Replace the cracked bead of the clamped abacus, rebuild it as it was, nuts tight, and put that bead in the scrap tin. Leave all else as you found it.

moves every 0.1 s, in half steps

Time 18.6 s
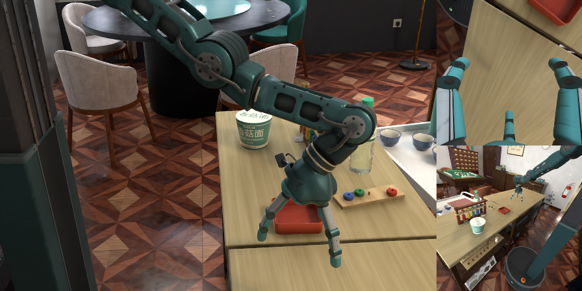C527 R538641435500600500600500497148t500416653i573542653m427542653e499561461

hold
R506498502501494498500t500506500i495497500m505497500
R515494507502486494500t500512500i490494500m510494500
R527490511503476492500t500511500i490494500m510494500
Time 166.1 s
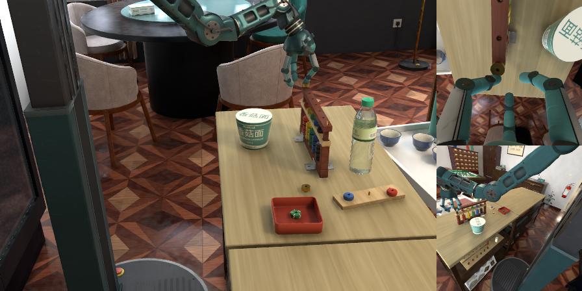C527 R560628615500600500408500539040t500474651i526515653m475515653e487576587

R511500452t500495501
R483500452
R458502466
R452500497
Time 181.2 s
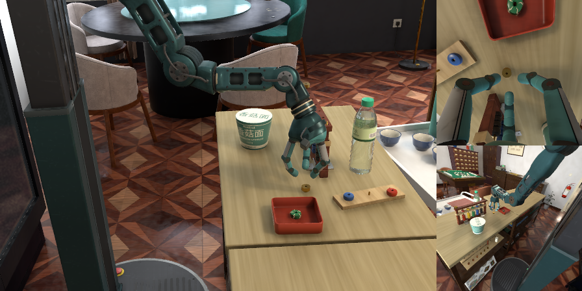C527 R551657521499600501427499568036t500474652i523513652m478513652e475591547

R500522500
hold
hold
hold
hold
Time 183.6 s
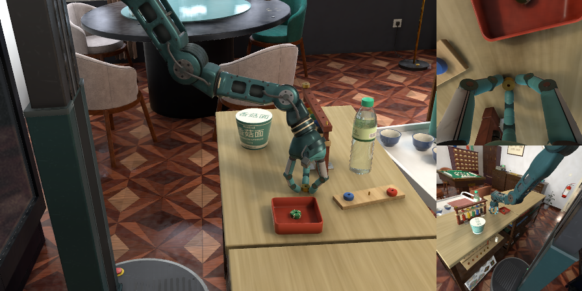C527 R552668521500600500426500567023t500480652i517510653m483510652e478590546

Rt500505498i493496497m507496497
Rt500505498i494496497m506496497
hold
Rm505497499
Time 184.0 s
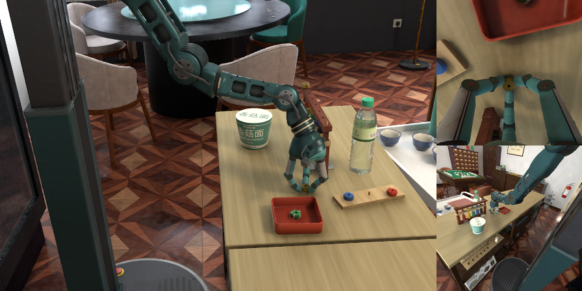C527 R552668521500600500426500567019t500481652i515509652m485509651e478590546

hold
Rm505497498
Ri494497498
hold
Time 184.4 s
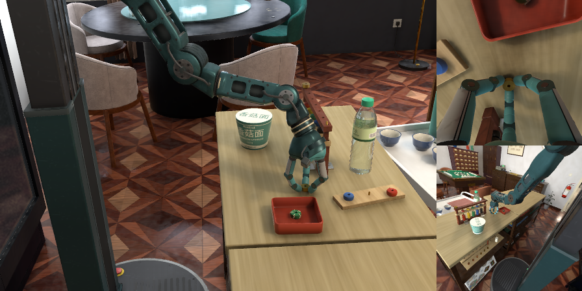C527 R552668521500600500426500567019t500481652i515509652m485509652e478590546

R500490500m506497497
R500474500t500505498i494497497
R501456501500498500500
R501440501500492500500
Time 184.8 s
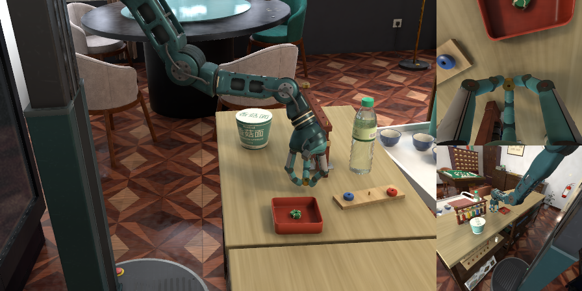C527 R553661521500600500425500566019t500481652i515509652m485509652e476591547

R504426504500486500500
R509414508500484500500
R516406518500482500500
R521406524501478501500
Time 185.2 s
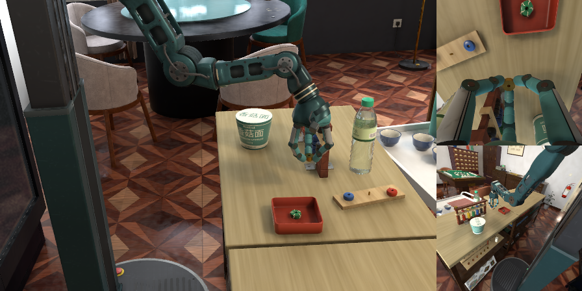C527 R555643524500600500417501556019t500481652i515509652m485509652e475591547

R527410532501478501500
R533416538500478500500
R537422545500478500500
R541432549501480501500
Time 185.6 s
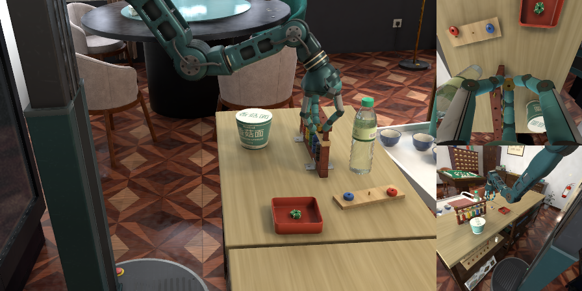C527 R562626532500600500409500542019t500481652i515509652m485509652e481588549

R540454548501484501500
R533488538500486500500
R520508525500490500500
R509508511
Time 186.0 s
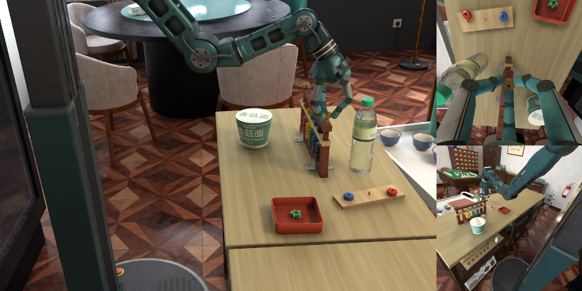C527 R567623539500600500406500534019t500481652i515509652m485509652e488584551

hold
hold
hold
hold
R500506500
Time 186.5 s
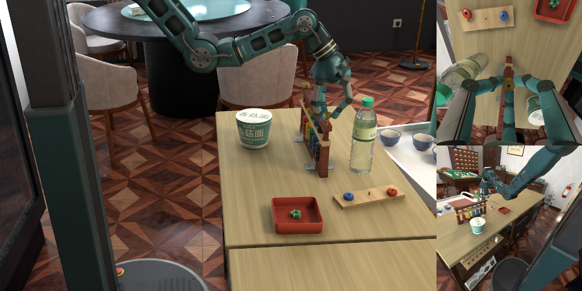C527 R567623539500600500406500534019t500481652i515509652m485509652e488584551

R500512500
R500514500
R500512500
R500510500500508500500
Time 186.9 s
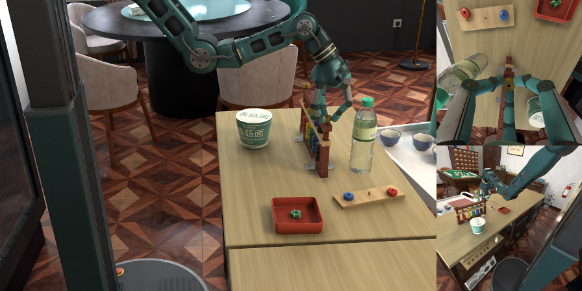C527 R567626539500600500406500534019t500481652i515509652m485509652e487584551

R500506500500520500500
R500502500500528500500
R500500500500534500500
R500500500500536500500
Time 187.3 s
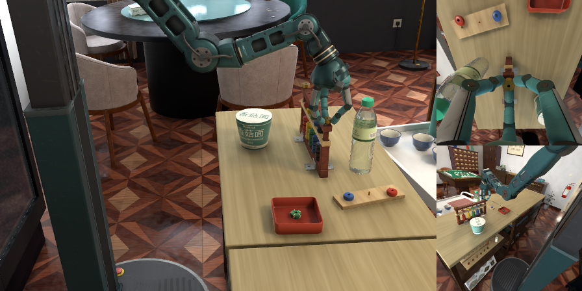C527 R568627539500600500414500551019t500481652i515509652m485509652e488584552

R499498499499536499500
R499498499499536499500
R500500500500536500500
R500498500499536501500
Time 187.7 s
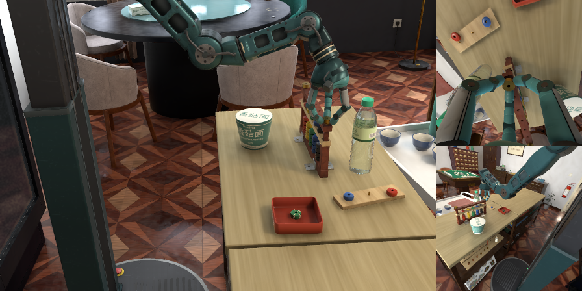C527 R568627539500600500430500571019t500481652i515509652m485509652e490582554

R500498500499534501500
R499500499500522500500
hold
R499498499
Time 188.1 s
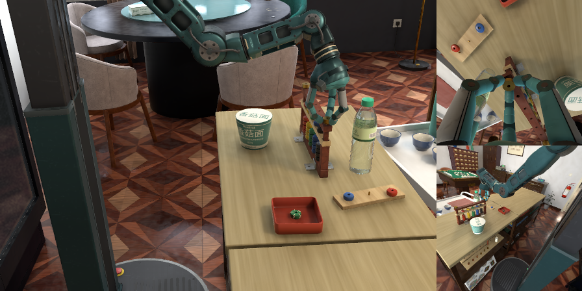C527 R568627539500600500443500582019t500481652i515509652m485509652e492581555

hold
Rt500503499i496498498m505497498
Rt500501499i499499499m502499499
Rt500499500i501500500m499500500
Rt500499500i501501500m499501500
Rt500498500i502501500m499501500
Rt500497500i502501500m498501500
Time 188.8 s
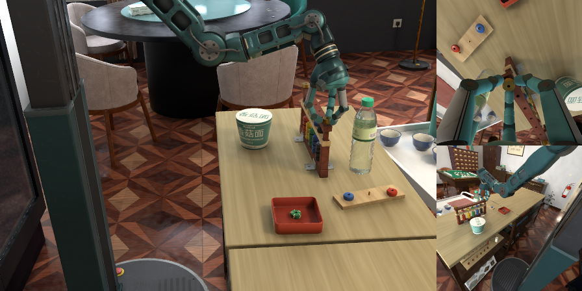C527 R567627539500600500443500582024t500479652i517510652m482510652e492581555

Rt500494500i506503500m495503500
Rt500492500i508505500m493504500
Rm494504500
hold
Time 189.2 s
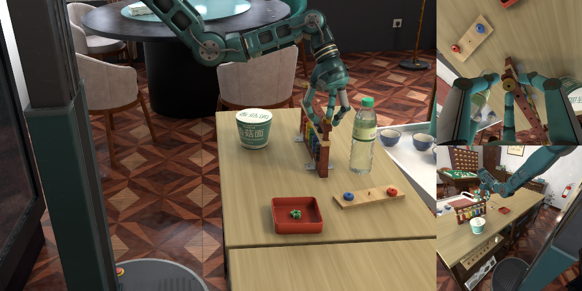C527 R567627539500600500443500582040t500471652i524514652m476514652e492581555

hold
Ri501501501
R503502506
R510502530
R517502551
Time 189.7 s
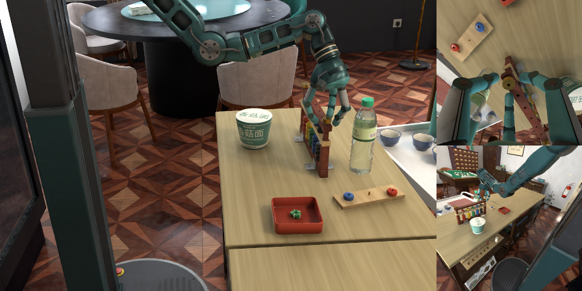C527 R568627541500600500443500582042t500470652i526515653m475515652e493580556

R503502545
R484502518
R480500489
R486498472
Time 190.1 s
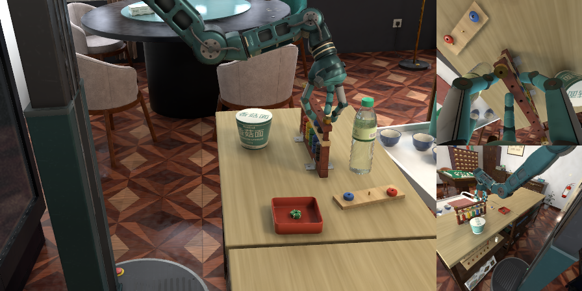C527 R568627547501600500442501582043t500470652i526515653m475515652e492581558

R479500468
R469502477t500503500
R462500493
R465500510t500505499
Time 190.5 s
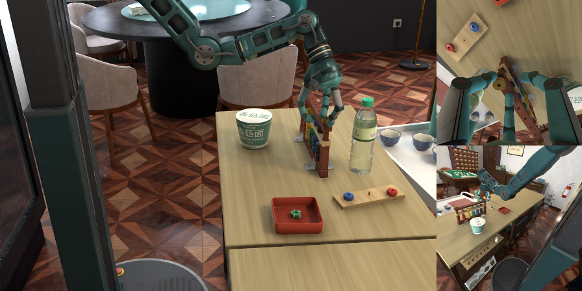C527 R563627542501600500443500582045t500466653i526515653m475515652e488584556

R473500530t500506499
R487500544t500506499
R514500542t500506499
R538500530t500503499
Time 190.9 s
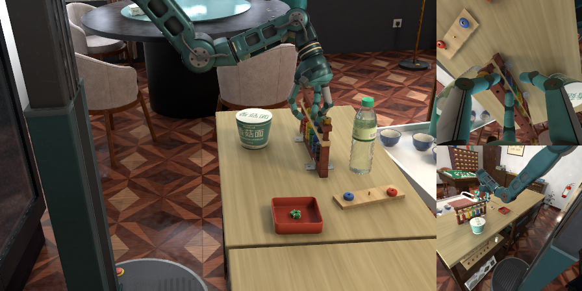C527 R560627548500600500443500582040t500473652i526515653m475515652e486585559

R545500503
R538502476t500498500
R514500458t500496501
R487500453t500493502
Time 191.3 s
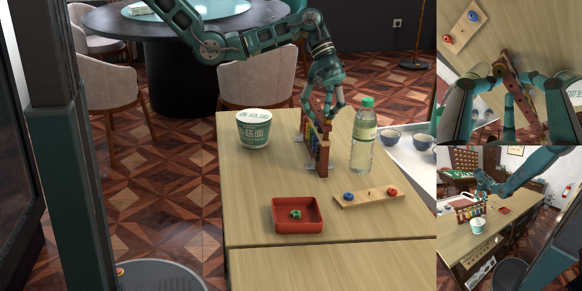C527 R568627547501600500442500581038t500477651i526515653m475515652e492581558

R459500465t500492502
R441504486t500497500
R452502520501502501500t500503499
R479500544t500505499
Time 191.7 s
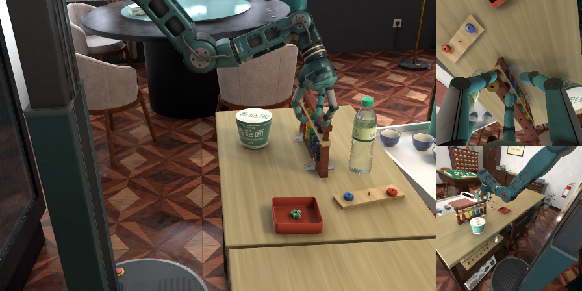C527 R559627543500600500443500582045t500466653i526515653m475515652e485586557

R513500547t500505499
R540502534
R548500503t500501500
R538500473t500498501
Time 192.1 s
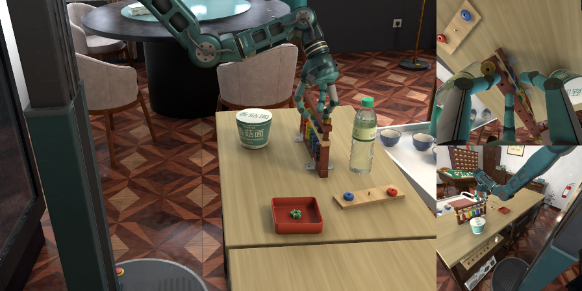C527 R564627550500600500443500582040t500473651i526515653m475515652e490582559

R513500456
R486500452t500495502
R459500465t500495501
R445502490
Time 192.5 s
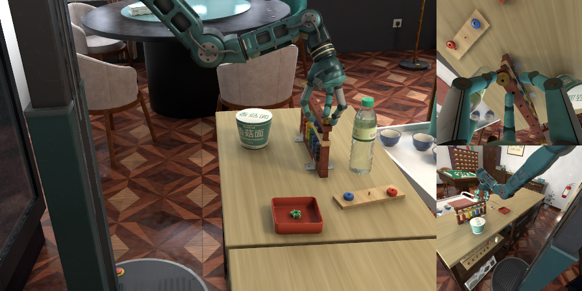C527 R565627542500600500442500582045t500466654i526515653m475515652e489583556

R456502524
R480502545t500505499
R511500545t500505499
R538500532
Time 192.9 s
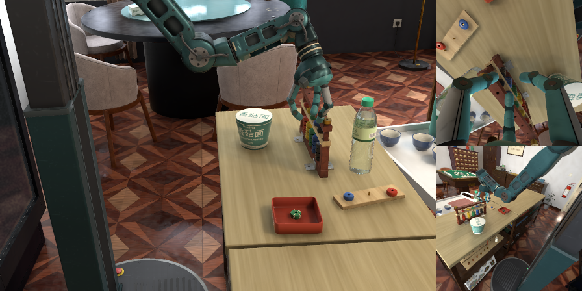C527 R559627548500600500443500582042t500471652i526515653m475515652e486585559

R548500503t500501500
R538502476t500498501
R514502458t500496501
R486500452t500494502
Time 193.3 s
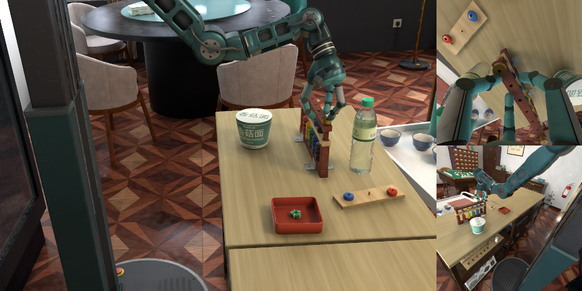C527 R568627547500600500442500582039t500475651i526515653m475515652e492581558

R459500465t500493502
R442502485
R449502494t500503499
R472500489t500505499
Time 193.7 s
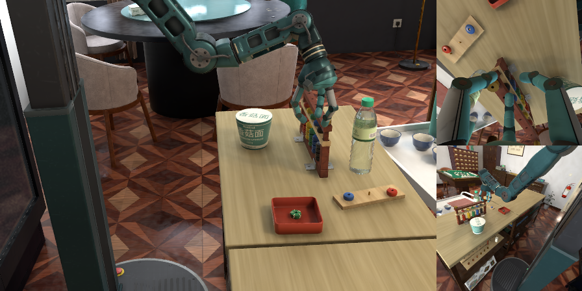C527 R559627541500600500443500582044t500467653i526515653m475515652e485586556

R525500486t500503499
R569502487
R559502491
R524500496
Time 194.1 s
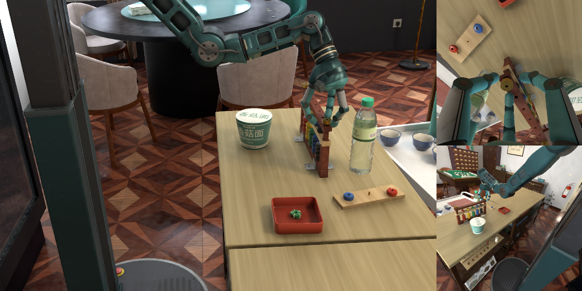C527 R568628539499600500443500582042t500470652i526515653m475515652e492580555

hold
hold
hold
hold
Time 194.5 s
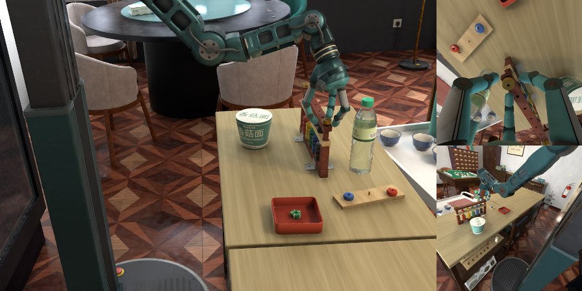C527 R567627539500600500443500582042t500470652i526515653m475515652e492580555

R501504499
R501504499
hold
hold
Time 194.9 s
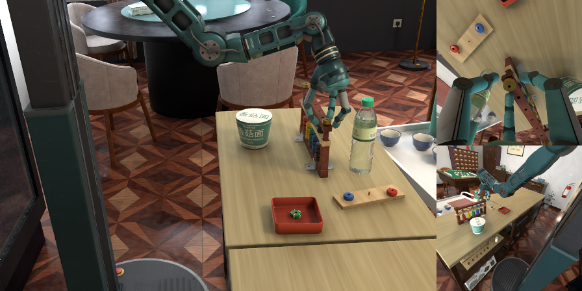C527 R568628539500600500443500582042t500470652i526515653m475515652e492580555

R506498531500488500500
R511500557500476500500
R497500545500470500500
R477500514500472500500
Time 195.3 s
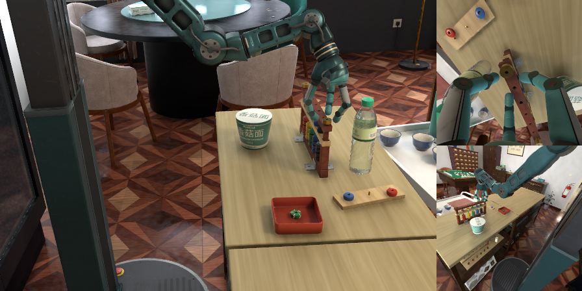C527 R568628547500600500432500574042t500470652i526515653m475515652e491581557

R475500486500472500500
R486500469500472500500
R484500462500476500500
R474502466500484500500
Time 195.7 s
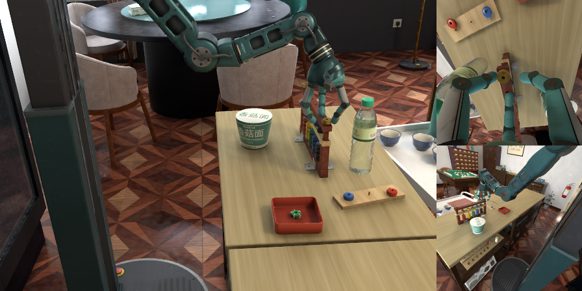C527 R565627543500600500419500559045t500467653i526515653m475515652e486585554

R466502480t500504499
R463500492t500505499
R469500486500500503500t500507499
R486500480
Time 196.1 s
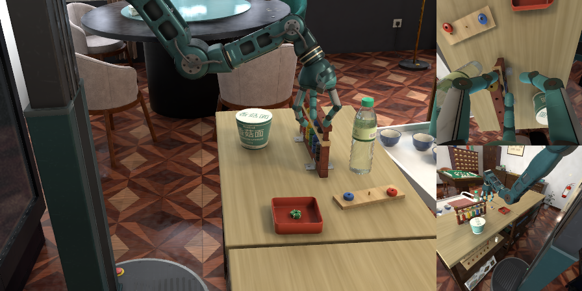C527 R559628539500600500417500556043t500470653i526515653m475515652e481589553

R528500491t500502499
R567500515t500499500
R558500544t500498500
R521500561
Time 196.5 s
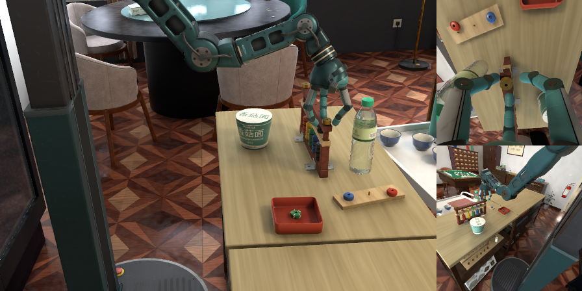C527 R567628541499600500417499556042t500471652i526515653m475515652e488583554

R487500544
R475498511
R482500482
R496500467
